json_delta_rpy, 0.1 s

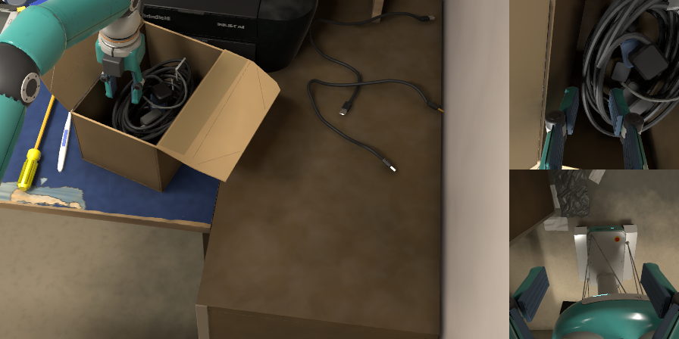R 491 80 264, 0 0 -100, 0 -100 0, 96. L 187 753 120, -6 1 -100, 99 -11 -7, 35. Camera 535 -205 1262, -7 58 -81, 99 13 1

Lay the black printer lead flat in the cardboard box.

{"left": {"position": {"x": 0.2, "y": -2.9, "z": 19.0}}}
